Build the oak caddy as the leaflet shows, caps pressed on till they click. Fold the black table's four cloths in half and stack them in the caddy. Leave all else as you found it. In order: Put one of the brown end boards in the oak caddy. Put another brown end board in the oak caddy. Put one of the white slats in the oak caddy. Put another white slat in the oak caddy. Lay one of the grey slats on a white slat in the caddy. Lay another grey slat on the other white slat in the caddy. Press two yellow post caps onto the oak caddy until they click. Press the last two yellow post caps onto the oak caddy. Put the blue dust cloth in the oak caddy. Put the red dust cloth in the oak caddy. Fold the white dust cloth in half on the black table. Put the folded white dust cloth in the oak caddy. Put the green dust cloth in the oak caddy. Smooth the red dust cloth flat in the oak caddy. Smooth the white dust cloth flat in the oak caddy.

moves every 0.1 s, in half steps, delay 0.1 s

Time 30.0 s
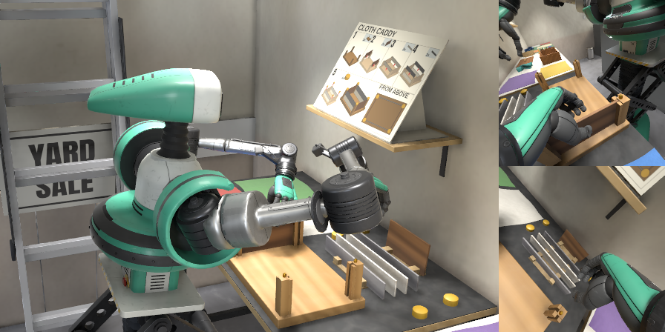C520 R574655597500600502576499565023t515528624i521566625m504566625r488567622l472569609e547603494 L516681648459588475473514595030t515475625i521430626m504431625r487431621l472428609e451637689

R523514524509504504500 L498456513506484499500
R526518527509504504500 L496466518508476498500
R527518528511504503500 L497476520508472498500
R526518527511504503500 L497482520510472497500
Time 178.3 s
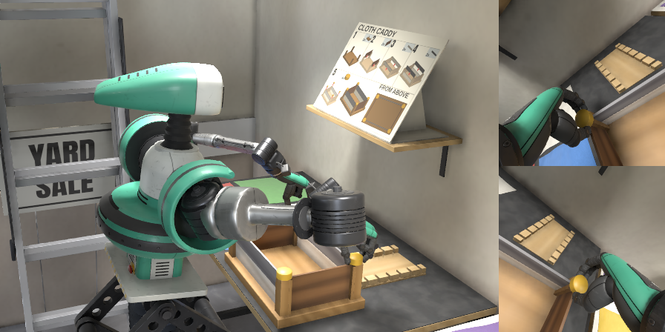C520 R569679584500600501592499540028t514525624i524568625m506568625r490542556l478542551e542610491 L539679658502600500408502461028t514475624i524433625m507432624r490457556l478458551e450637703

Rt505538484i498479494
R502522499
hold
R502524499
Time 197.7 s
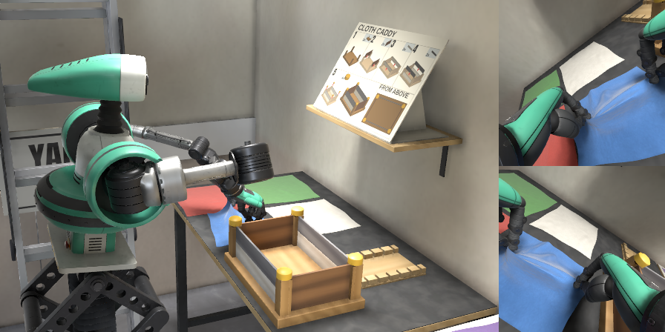C520 R501697677496599512594499535000t513554617i522543623m506560622r490543556l478542551e503619586 L489696715505599489406500465000t513452620i525452625m506438622r490457556l478458551e382637734

R500448500 L501448502
R499450498 L498450501
R502450499498502501500 L501448502
R500448500 L501448502
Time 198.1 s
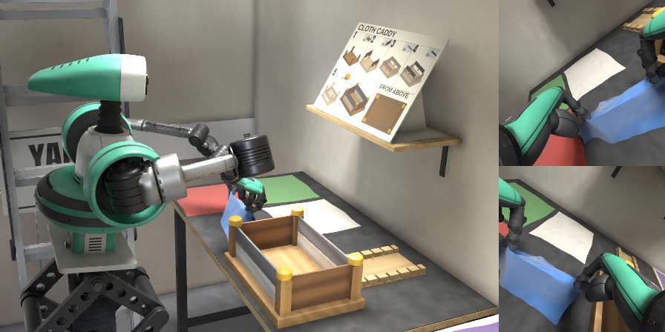C520 R501686677497599512594499535000t513554617i522543623m506560622r490543556l478542551e503613584 L489685715505599489406500465000t513452620i525452625m506438622r490457556l478458551e381634734

R500448500 L501448502
R500448500 L499448503
R499450498 L499448503
R501456497 L500456500
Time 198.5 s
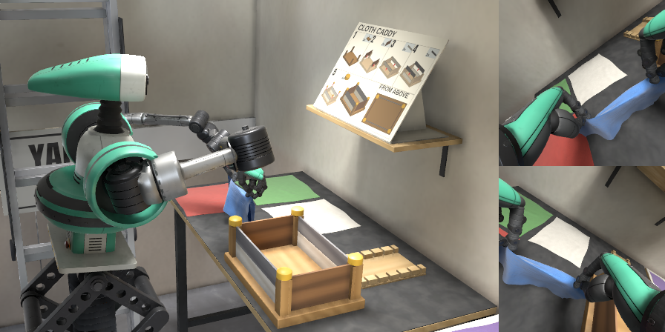C520 R501675677496599511594500534000t513554617i522543623m506560622r490543556l478542551e503608582 L489674715505599489406500465000t513452620i525452625m506438622r490457556l478458551e381632734

R502464499 L500464500500500500500
R502476499 L501474502
R500484500 L501482502
hold
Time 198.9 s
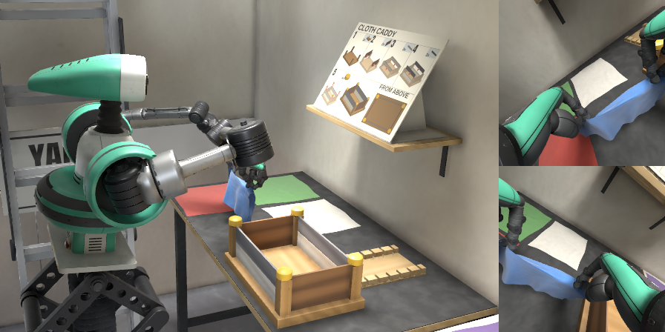C520 R501668677496599511594500534000t513554617i522543623m506560622r490543556l478542551e502604581 L489667715505599489406501465000t513452620i525452625m506438622r490457556l478458551e382631735

hold
hold
hold
hold
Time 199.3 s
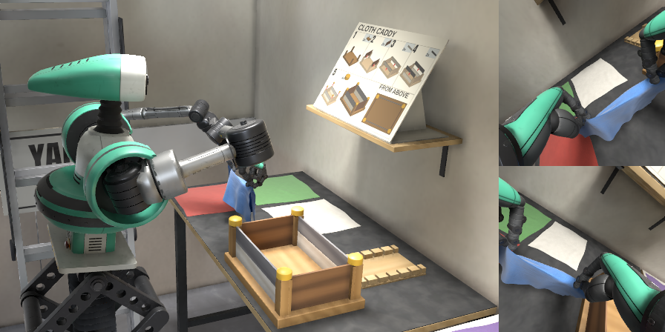C520 R501667677496599511594500534000t513554617i522543623m506560622r490543556l478542551e502604581 L489666715505599489406501465000t513452620i525452625m506438622r490457556l478458551e382631735

hold
hold
hold
hold
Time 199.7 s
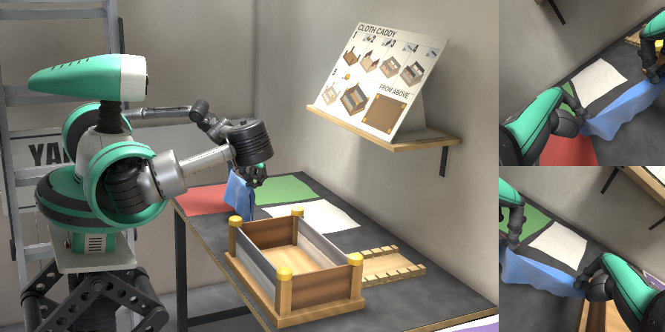C520 R501667677496599511594500534000t513554617i522543623m506560622r490543556l478542551e502604581 L489666715505599489406501465000t513452620i525452625m506438622r490457556l478458551e382631735

hold
hold
hold
hold
